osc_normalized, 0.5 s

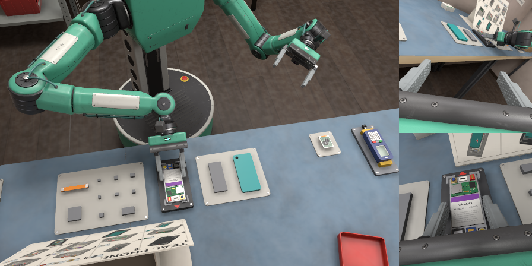R 671 -355 854, 76 -37 -54, -44 -90 0, 56. L 615 176 914, 36 -92 -19, -85 -40 34, 110. Base. Camera 1087 -582 1755, -45 35 -82, 60 80 2

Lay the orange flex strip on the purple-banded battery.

[-0.084, -0.144, 0.137, 0.000, 0.003, 0.289, 0.20, 0.000, 0.000, 0.000, 0.000, 0.000, 0.000, -1.00, 0.000, 0.000, 0.000]
